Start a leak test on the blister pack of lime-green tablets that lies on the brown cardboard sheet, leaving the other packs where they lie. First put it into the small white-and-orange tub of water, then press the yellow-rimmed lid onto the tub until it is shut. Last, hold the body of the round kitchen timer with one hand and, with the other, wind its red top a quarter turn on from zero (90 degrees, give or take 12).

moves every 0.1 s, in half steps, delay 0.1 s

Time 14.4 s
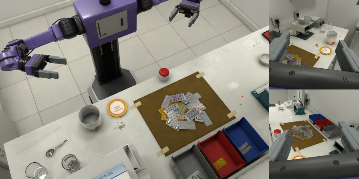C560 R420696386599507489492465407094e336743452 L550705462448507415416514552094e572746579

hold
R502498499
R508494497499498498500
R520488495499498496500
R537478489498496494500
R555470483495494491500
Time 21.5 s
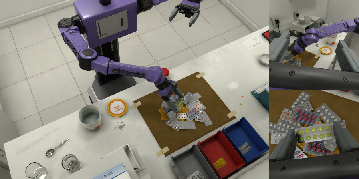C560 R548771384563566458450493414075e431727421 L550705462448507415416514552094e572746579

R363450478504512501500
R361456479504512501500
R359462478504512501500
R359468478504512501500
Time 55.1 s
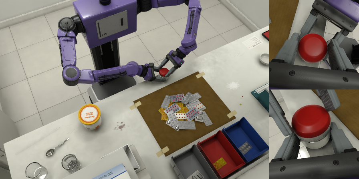C560 R539795444588546510511500401061e411755416 L536784442436571470457500590061e581730542

L497500503500550500500
L499500503500552500500
L499500503499552498500
L499500504499550498500e490500440
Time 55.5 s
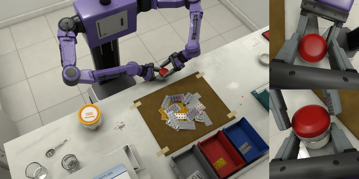C560 R539795443588546510511500401061e411755416 L536784443430570490485500599061e580729532

L499500504499550498500
L499500504499550498500
L501500504499550498500
L501500504500550500500
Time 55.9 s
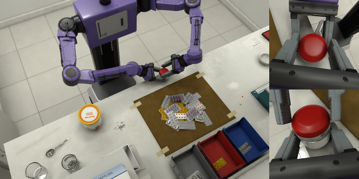C560 R539795443588546510511500401061e411755416 L536784443430571507510500600061e578729522

L501500504500550500500e477506436
L501500504500550500500
L501500504499550498500
L501500504499550498500
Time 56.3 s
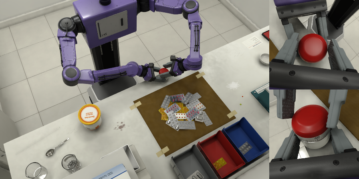C560 R539795443588546510511500401061e411755416 L536784444434570527538500593061e574730512

L501500504499550498500
L501500504500548500500
L501500502500534500500
L500500500500520500500
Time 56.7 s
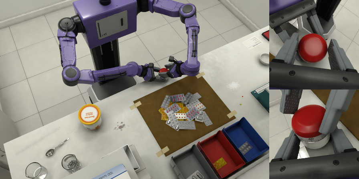C560 R539795443589545510511500401061e410755416 L536784445444570544562500579061e569729503

hold
hold
hold
L500500500
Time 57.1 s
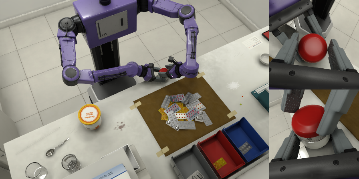C560 R539795443588545510511500401061e410755416 L536784445445570545563500577061e568729502

R501500502500498500521 L500500500499500498512
hold
hold
hold
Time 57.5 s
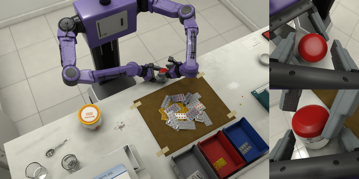C560 R539795443588545511512500401082e411755416 L536784445445571545563500577073e568729502

R489496500 L500490500
R471490497 L500472500
R447480493 L498448505e503482509
R427470492 L496424512
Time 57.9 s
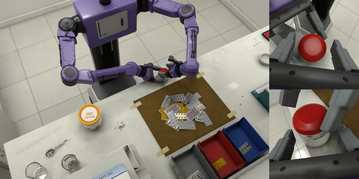C560 R535794443588546511512500401082e407754415 L537780445445571545563500578073e568727503

R414456492 L490412527
R410444491 L487406543
R414440492 L482414553
R428442494 L484428552
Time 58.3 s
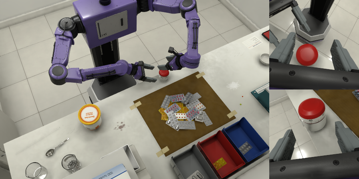C560 R521786441588545511512500401082e392747414 L535766450446571544563500578073e570719509

R447456495 L489448540e511478538
R470474498 L493472524
hold
hold
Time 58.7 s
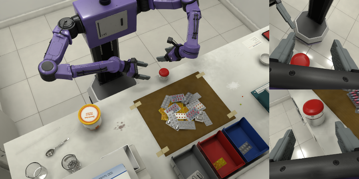C560 R514780441588545511512500401082e385742415 L533759455446571544563500578073e571716514

hold
hold
hold
hold
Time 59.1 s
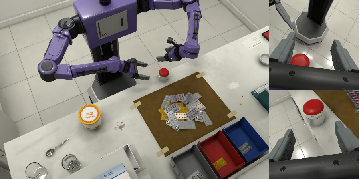C560 R514780441588545511512500401082e385742415 L533759455446571545563500577073e571716514

hold
hold
hold
hold
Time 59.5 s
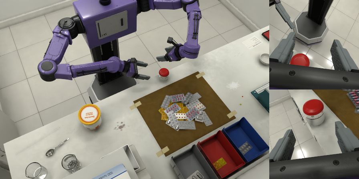C560 R514780440588546511512500401082e385742415 L533759455446571545563500577073e571716514

hold
hold
hold
L500498500
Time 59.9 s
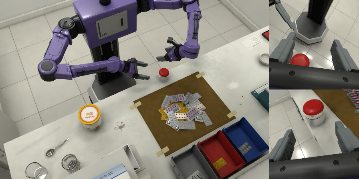C560 R514780440588546511512500401082e385742415 L533759455446571545563500577073e571716514

hold
hold
hold
hold
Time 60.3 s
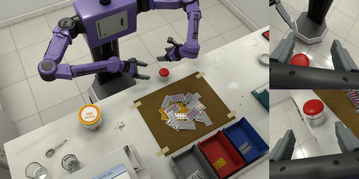C560 R514780441588546511512500401082e385742415 L533759455446571545563500577073e571716514

done
